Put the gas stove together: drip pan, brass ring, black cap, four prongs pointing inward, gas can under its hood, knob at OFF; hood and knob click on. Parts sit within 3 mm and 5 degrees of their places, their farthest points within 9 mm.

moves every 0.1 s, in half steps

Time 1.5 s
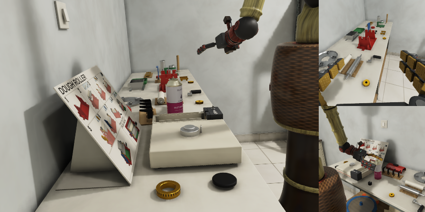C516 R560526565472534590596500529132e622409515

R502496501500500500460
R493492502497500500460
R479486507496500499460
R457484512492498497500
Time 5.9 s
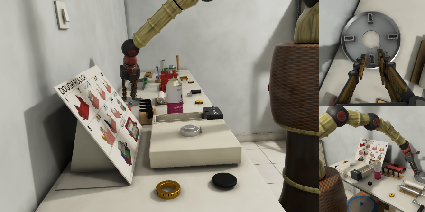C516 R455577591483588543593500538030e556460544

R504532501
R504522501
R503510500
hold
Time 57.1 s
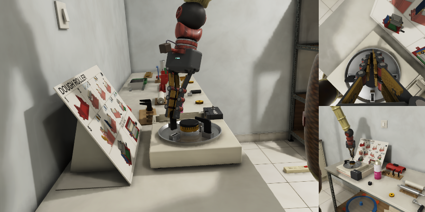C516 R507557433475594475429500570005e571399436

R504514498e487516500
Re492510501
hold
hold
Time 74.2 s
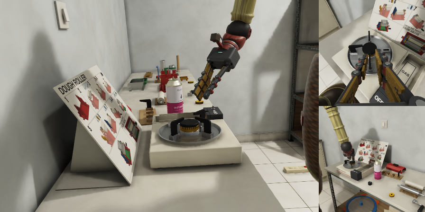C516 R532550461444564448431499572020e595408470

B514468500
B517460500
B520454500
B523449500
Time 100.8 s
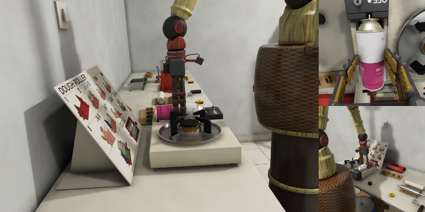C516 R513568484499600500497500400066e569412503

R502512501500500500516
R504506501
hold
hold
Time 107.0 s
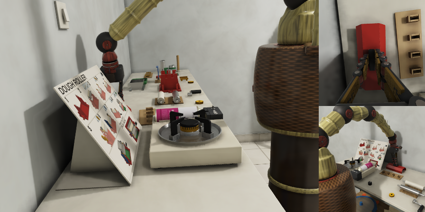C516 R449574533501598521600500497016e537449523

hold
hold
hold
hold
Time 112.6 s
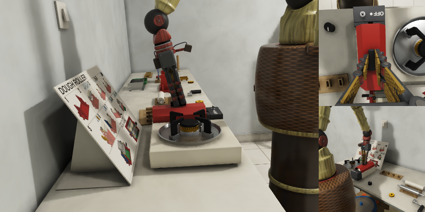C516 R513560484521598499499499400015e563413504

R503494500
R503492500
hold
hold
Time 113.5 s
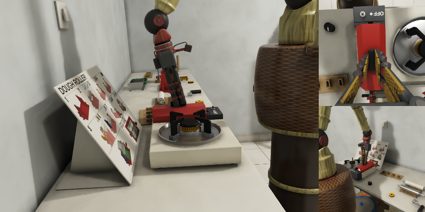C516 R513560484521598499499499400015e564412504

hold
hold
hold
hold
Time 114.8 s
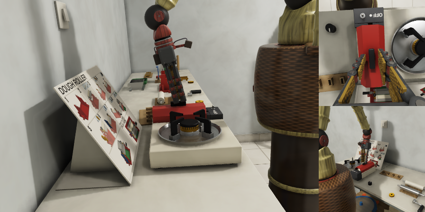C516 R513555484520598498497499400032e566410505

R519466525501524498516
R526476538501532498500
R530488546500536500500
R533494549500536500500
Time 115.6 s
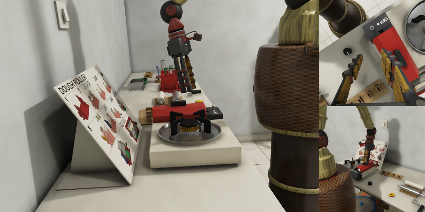C516 R526551503517598488447499415048e575400519

R535500550500536500500
R532504547500536500500
R531508545501538498500
R531514542501538498500
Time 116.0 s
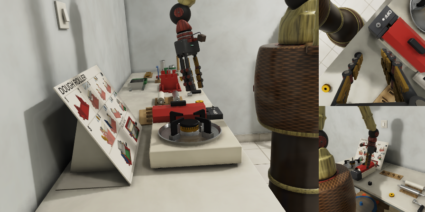C516 R532553512514598484428499431048e579398526

R526518538503536500500
R523526536503536500500
R523532533500536500500
R521542529500538500500
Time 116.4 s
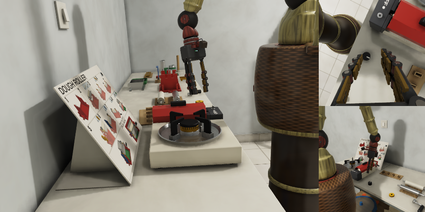C516 R537560521509598480410500457048e579399531

R519546525502538501500
R517544521502532501500
R515538517500528500500
R510532513500520500500
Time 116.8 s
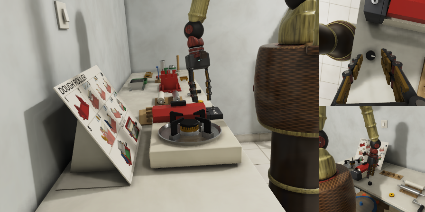C516 R540570525505598479402500479048e576405535

R507526508500512500500
R503514502
hold
hold
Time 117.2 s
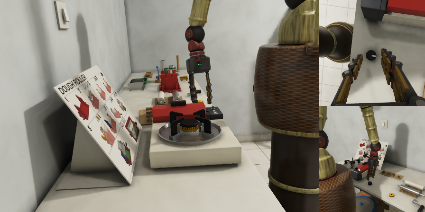C516 R540573525504598479402500482048e574408536

R504496501
hold
hold
R502504501502506501500
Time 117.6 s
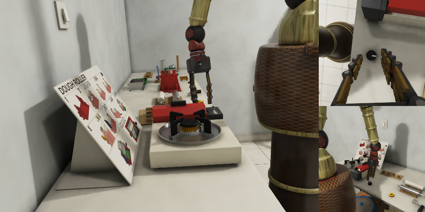C516 R540573525504598479401500483048e574408536

R503514500502510501500
R506522499500516500500
R506528499500520500500
R506528499500518500500
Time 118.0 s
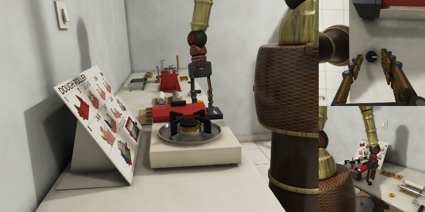C516 R541579525501598479400500495048e573412536

R506526499502514501500
R503524500502510501500
R504520501
R503512502
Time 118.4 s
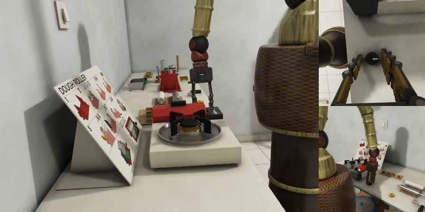C516 R541585525500598480400500501048e571417536

R502502501
hold
R503496500500500500460
R504496501500500500460
R503496502499500502460
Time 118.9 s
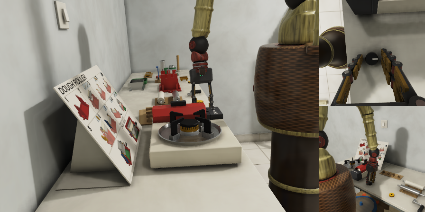C516 R541585525500598480400500501048e571417536

hold
R503498500500500500460
R503498500500500500461
hold
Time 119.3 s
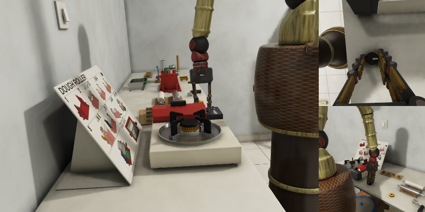C516 R541585525500598479400500501033e571417536

hold
hold
hold
hold
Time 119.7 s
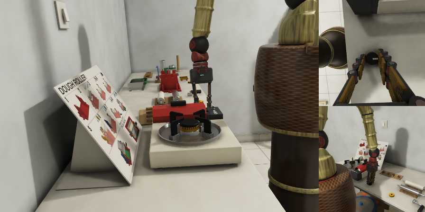C516 R541585525500598479400500501032e571417536

hold
R503480500500498500500
R502464497500494500500e509476495
R501458493500484500500
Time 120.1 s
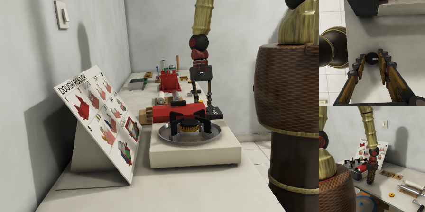C516 R541582525500598479400500500032e573414536

R504460488500474500500
R504458485500466500500
R502454484500462500500
R505454484500462500500
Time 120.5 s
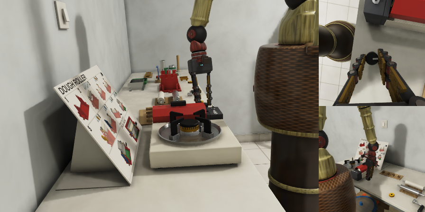C516 R541574522504598480402500479032e575407533

R505454484498462499500
R506456482498462499500
R505458481500462500500
R504462478500462500500
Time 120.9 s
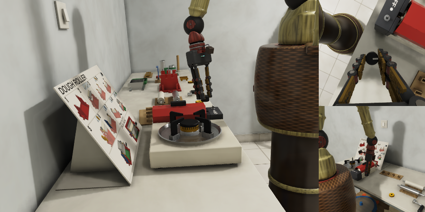C516 R542564517510598483414500449032e579401529

R506466476498462499500
R504470472498462499500
R505474471500464500500
R506478469500464500500
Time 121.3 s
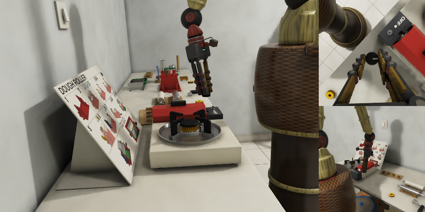C516 R542558511515598487432500427032e582398524

R507482465499462502500
R507486462497462500500
R508490461498462499500
R508496458500462500500
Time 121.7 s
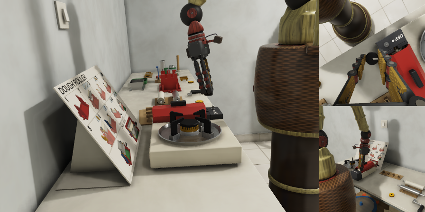C516 R543555504517598490452500412032e583397518

R506498456500464500500
R506498456499464502500
R506500459497462500500
R509504466497466500500
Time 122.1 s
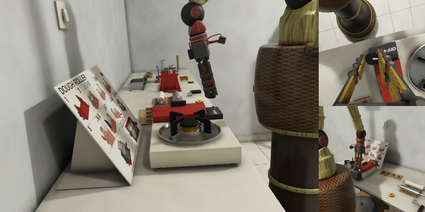C516 R544556493520598497482500402032e582398511

R505510474500472500500
R505516484500480500500
R503520492499488502500
R503512500
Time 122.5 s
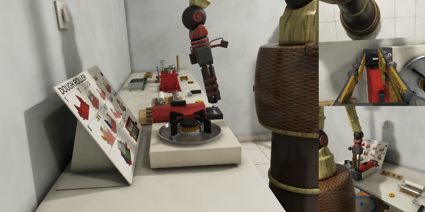C516 R544559489520598500498500400032e580401507

R502502501
R504496501500500500500
R504496501
R502498501
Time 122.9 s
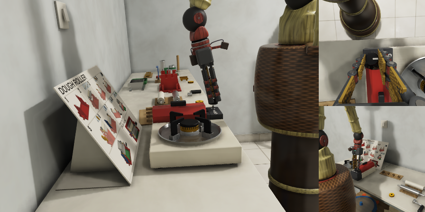C516 R545560489520598500499500400032e580401506

R502504501
R502512501501500498500
R502516501
R504516501
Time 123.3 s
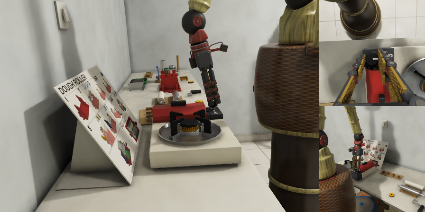C516 R544563489521598500499501400032e578404506

R504514501
R504512501
R504514501
R506522502
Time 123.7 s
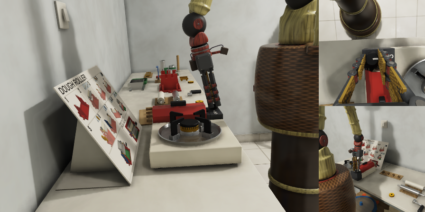C516 R544565489520598500499500400032e577405505

R506528502
R507534501
hold
hold
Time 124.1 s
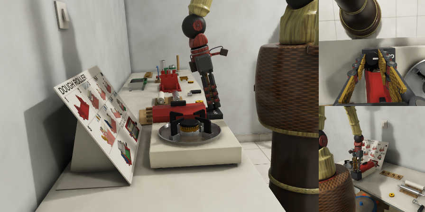C516 R544566489520598500499501400033e576406505

hold
hold
R507518501
R504508501
R504500501
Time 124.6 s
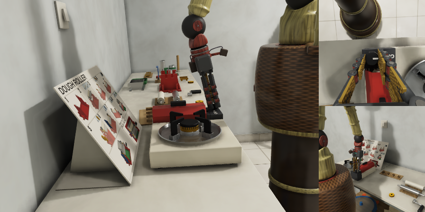C516 R544566489521598501499501400032e576406505

R503494500
R503492500
hold
hold
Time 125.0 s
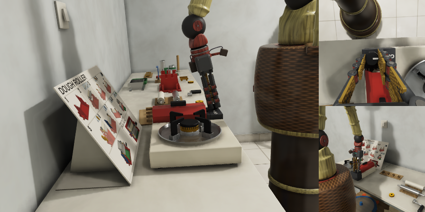C516 R544566489520598501499501400032e576406505

R503496500
R503500500
hold
hold
R503500500498500499516
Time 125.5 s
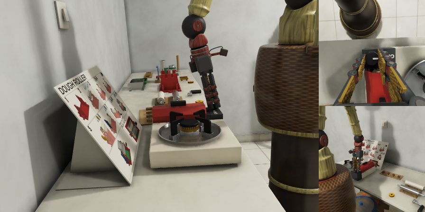C516 R544566489520598501499501400032e576406505

hold
hold
hold
R502496501499500502500
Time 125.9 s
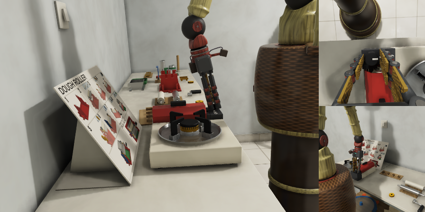C516 R544566489521598500499501400041e576406505

hold
R503488502
R502472501
R500452500
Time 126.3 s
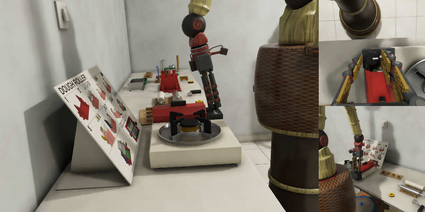C516 R544565489520598500499500400048e577404506

R502436501
R502422501
R497406500
R497404500
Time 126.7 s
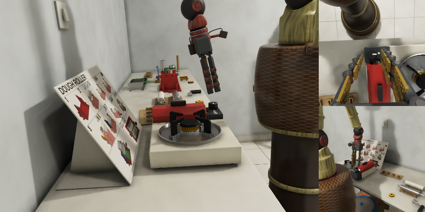C516 R544548489520598500499500400048e587394509

R497410500
R499428502
R497448500
R500470500
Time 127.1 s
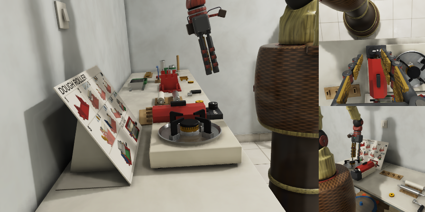C516 R543532489520598500499500400048e595387512

R500486500
hold
hold
hold
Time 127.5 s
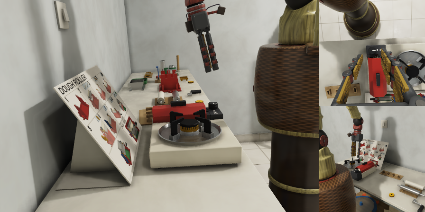C516 R542531489520598500499500400048e595386512

hold
hold
hold
hold
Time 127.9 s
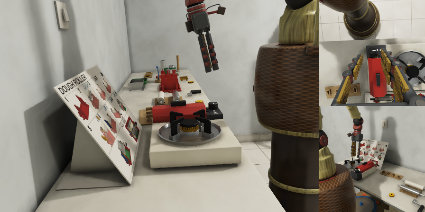C516 R542531489520598500499500400048e595386512

hold
hold
hold
hold
